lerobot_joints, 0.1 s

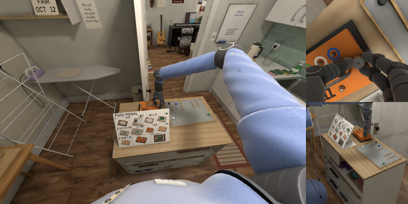R joints 92 26 -121 87 -60 3 -76, 819 -154 81, 0 0 -100, -67 -74 0, 14, tips 0 -20 175, 15 19 177, -15 16 176. Torso joints 871. Base. Camera 137 -14 867, 68 -9 -73, -13 -99 0
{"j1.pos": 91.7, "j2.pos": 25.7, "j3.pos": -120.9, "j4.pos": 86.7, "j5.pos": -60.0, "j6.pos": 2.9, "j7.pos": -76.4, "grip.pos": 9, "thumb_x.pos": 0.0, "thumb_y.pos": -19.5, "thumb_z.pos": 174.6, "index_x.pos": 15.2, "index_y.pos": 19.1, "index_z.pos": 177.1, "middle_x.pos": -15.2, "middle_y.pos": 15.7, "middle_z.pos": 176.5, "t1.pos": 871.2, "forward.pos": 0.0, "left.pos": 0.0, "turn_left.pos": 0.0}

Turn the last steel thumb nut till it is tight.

{"j1.pos": 89.1, "j2.pos": 26.9, "j3.pos": -116.4, "j4.pos": 85.9, "j5.pos": -63.2, "j6.pos": 0.9, "j7.pos": -53.0, "grip.pos": 0, "thumb_x.pos": 0.0, "thumb_y.pos": -3.0, "thumb_z.pos": 167.6, "index_x.pos": 15.2, "index_y.pos": 4.2, "index_z.pos": 171.6, "middle_x.pos": -15.2, "middle_y.pos": 2.4, "middle_z.pos": 171.6, "t1.pos": 872.7, "forward.pos": 0.1, "left.pos": 0.0, "turn_left.pos": 0.0}
